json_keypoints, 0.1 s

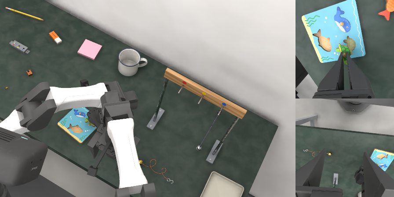R 260 -87 1022, 0 -2 -100, 0 100 -2, 75. L 432 77 851, -9 15 -98, 94 -31 -13, 7. Camera -175 -299 2251, 49 15 -86, 49 -86 13
{"right": {"points": [260.0, -84.4, 1141.9, 260.4, -134.8, 1023.1, 260.0, -39.8, 1020.8]}, "left": {"points": [442.5, 58.9, 969.2, 444.5, 72.6, 849.3, 418.9, 81.1, 852.9]}}

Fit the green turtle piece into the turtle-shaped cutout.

{"left": {"points": [445.8, 56.2, 963.1, 445.9, 69.8, 843.2, 423.1, 81.8, 847.3]}}
